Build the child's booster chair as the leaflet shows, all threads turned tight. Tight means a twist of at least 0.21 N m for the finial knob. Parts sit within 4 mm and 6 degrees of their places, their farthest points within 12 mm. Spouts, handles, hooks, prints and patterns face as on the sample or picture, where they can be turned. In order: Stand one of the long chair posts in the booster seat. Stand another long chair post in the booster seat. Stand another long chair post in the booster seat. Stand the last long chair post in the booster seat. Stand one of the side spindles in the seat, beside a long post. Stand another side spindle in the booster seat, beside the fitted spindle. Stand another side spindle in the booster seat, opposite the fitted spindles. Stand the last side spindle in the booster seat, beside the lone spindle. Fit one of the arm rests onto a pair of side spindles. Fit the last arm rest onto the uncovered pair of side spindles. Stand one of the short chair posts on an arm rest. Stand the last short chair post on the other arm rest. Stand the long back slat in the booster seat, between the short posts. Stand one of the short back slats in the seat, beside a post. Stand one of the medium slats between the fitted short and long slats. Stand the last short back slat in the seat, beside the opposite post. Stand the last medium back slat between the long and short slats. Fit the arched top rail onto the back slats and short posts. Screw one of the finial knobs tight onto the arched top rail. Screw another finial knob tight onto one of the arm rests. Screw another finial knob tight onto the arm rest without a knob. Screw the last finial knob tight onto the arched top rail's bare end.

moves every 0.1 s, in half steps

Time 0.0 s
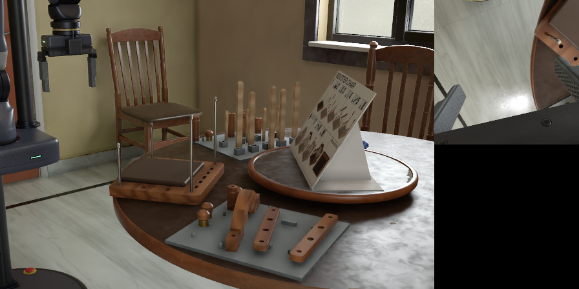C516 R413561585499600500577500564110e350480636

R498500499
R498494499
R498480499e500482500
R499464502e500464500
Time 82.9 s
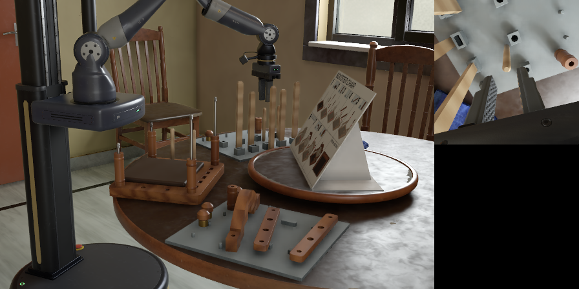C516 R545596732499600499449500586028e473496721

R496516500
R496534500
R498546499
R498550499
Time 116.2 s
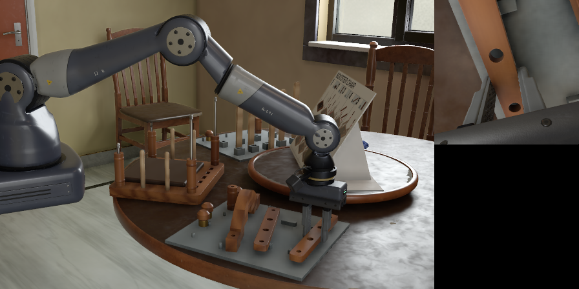C516 R557630524499600500412499548029e487525531

R499464502
R497442501
R492426502500502500500
R485410509500506500500
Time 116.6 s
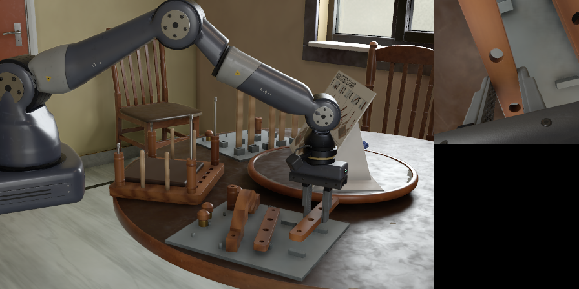C516 R557617524500600500413500549029e485517531

R472404518500510500500
R456410529499516502500
R444418538500522500500
R433434548500526500500
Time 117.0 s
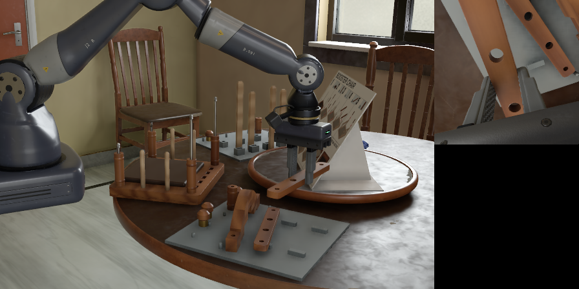C516 R547598532500600500420500561029e475499535

R423450553502530501500
R419458556502532501500
R418462557500532500500
R417462559499532502500
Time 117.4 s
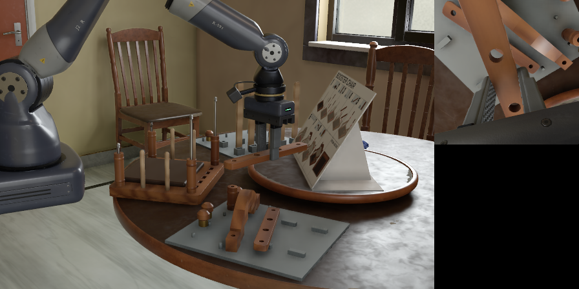C516 R529590544501600500437501578029e462483541

R418464557502532501500
R418464557502532501500
R418464557502532501500
R418464557500532500500
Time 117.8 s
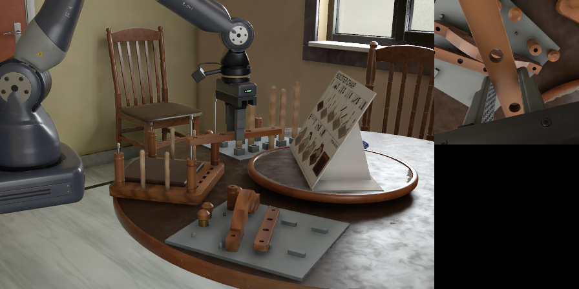C516 R512582557501600500458500591029e448472546

R418464557500532500500
R418464557502532501500
R418462557502532501500
R420464557501532503500
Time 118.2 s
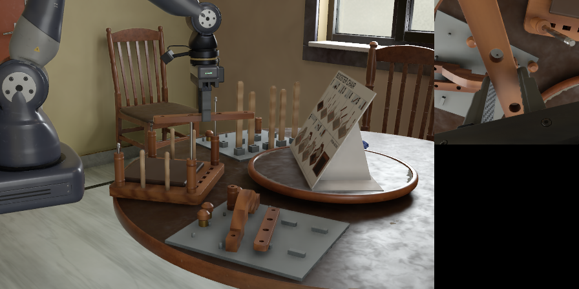C516 R494574569501600500481501598029e432465549

R419464558501532503500
R418464557502532501500
R418464557500532500500
R418470557500532500500
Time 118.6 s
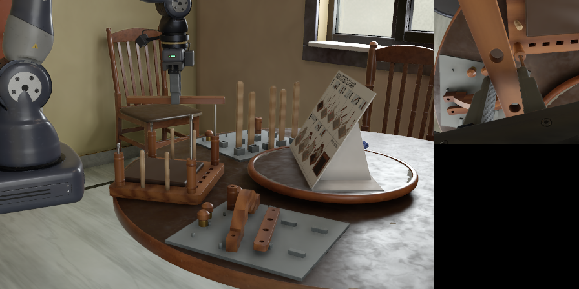C516 R476567582501600499506501600029e417460549

R420480557502532501500
R436500547501526503500
R453516534501520503500
R474526519
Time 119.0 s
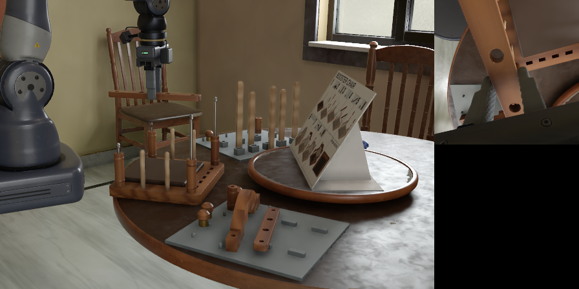C516 R463568591500600499524501597029e410459548

R490526508502504501500
R499516502
hold
hold
hold
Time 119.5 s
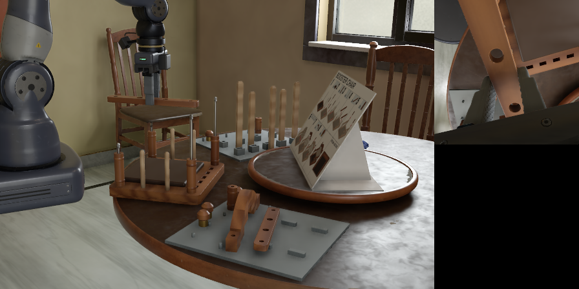C516 R463571592500600499524501597029e412460550

hold
hold
R501500498
hold
R501500498
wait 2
R501512498
R500522496
R499524497
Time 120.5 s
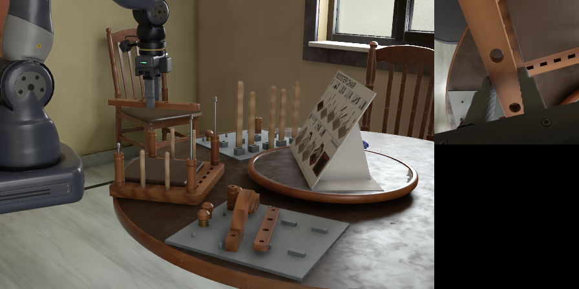C516 R463574592500600499524501597029e414460551

R501518498
R500518500
R501522498
R501540498
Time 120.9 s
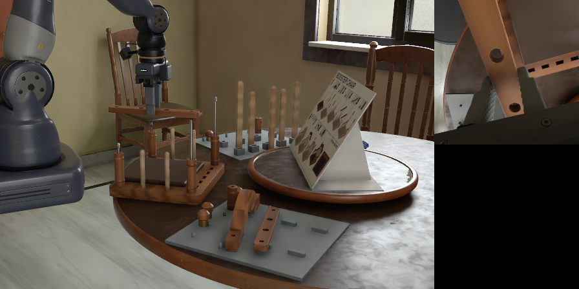C516 R463578592500600499524501597029e416461553

R499556497
R498570499
R500574500
R500562500
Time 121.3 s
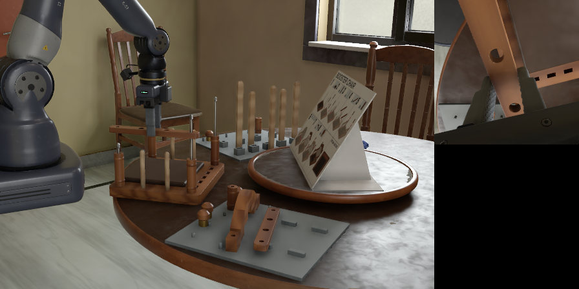C516 R463593592500600499524501597029e426465561

R499546497
R499532497
R501526498
R500524500
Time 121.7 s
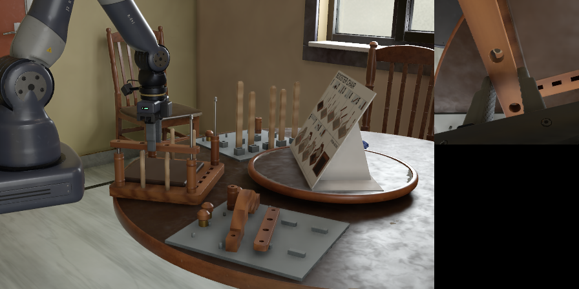C516 R463601592500600499524501597029e432468566

R498524499
R498522499
R499524497500498500500
R501518498
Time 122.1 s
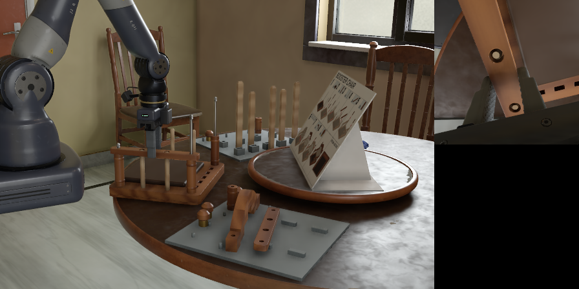C516 R463605592500600500524500597029e435470569

hold
hold
R499506497
R499502497500500500511
R499500497
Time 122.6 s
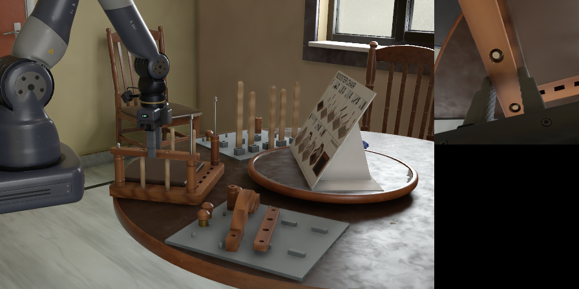C516 R463605592500600500524500597030e435471568

hold
hold
R500498500
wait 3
R501484498
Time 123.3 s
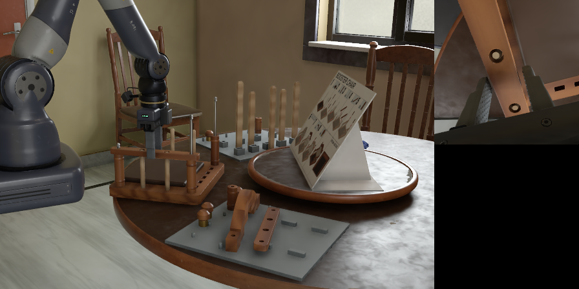C516 R463605592500600499524501597040e435471568

R499464497
R499442497
R498426499500500500506
R500412500
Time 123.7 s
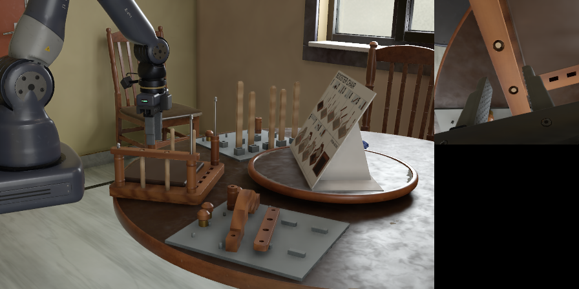C516 R463594592500600500524500597043e426465561

R502402497
R508400491500504500500
R517406484500510500500
R530424474500520500500
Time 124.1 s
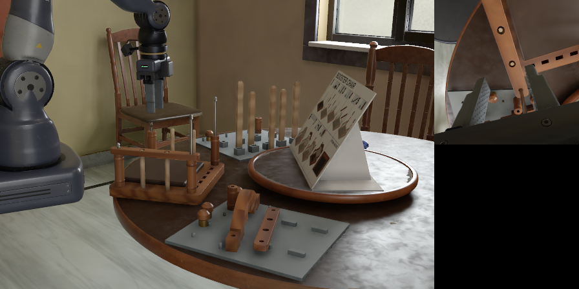C516 R465573590501600500527500596046e413460550

R544450463497528501500
R554480458497534501500
R558504456498536499500
R557518453498536499500
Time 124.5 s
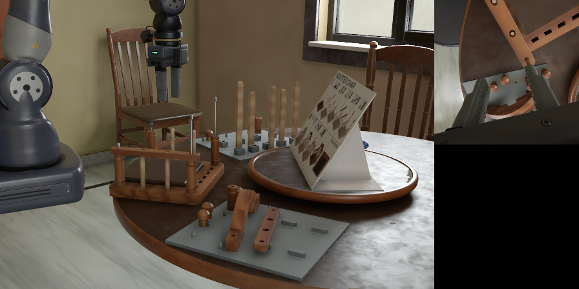C516 R475567582500600499549501587046e415460548

R558522451498536499500
R557522453498536499500
R557522453498536499500
R556522455498536499500
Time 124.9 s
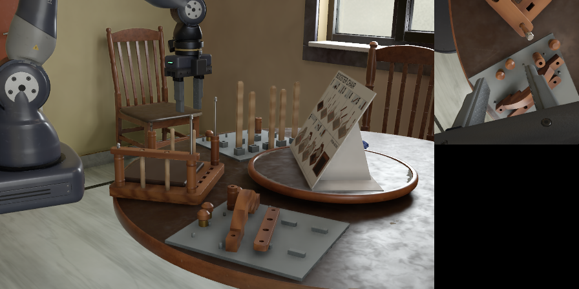C516 R488572572500600498571502570046e425462549

R557522453498538499500
R557522453498536499500
R556522455498536499500
R556522455497536501500
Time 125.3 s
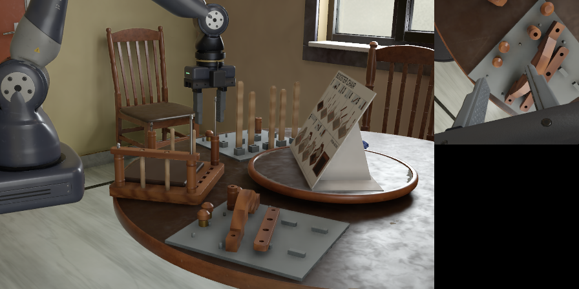C516 R501577562499600497588503548046e436466548

R557522453497536501500
R555522452498536499500
R554522454498538499500
R556520455498536499500
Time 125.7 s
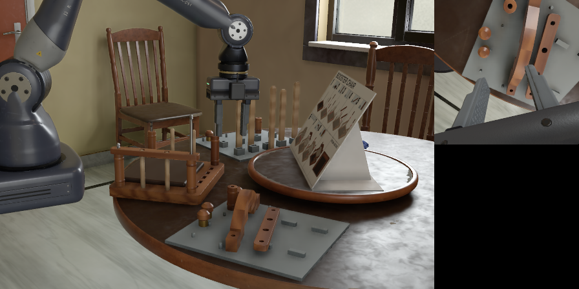C516 R513582552497600496598504521046e448472546

R556522455498536499500
R554530454500536500500
R553538455499536502500
R551558459497532501500
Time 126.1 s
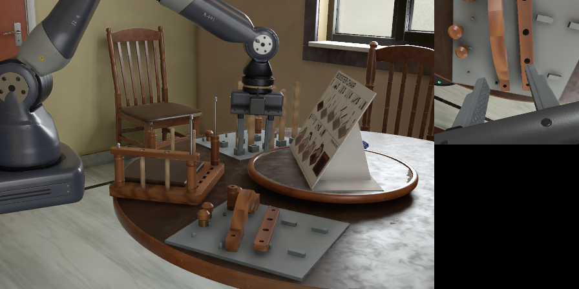C516 R525588542495600496600505494046e459481542

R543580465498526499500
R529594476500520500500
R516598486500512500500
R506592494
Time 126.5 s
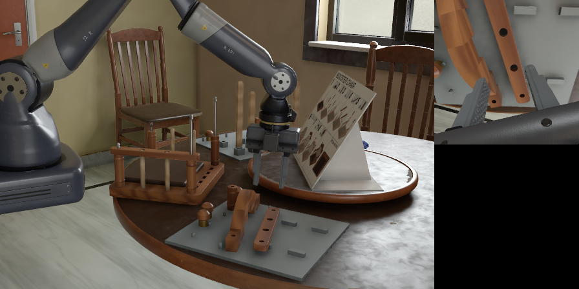C516 R532608536494600496597506478046e472494539

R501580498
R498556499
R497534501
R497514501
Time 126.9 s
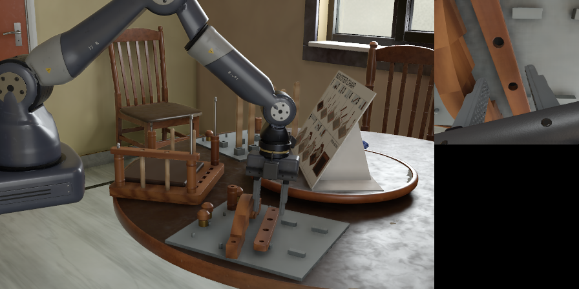C516 R533621536494600496597505478046e477502539

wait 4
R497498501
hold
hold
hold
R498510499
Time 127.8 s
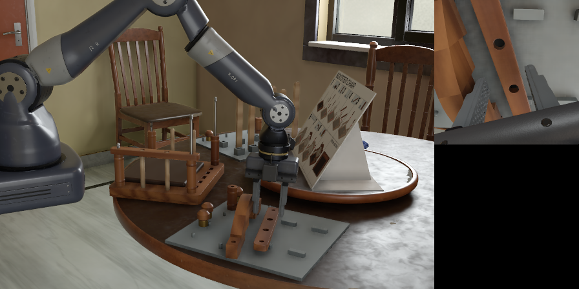C516 R532622536494600496598505478046e478502539

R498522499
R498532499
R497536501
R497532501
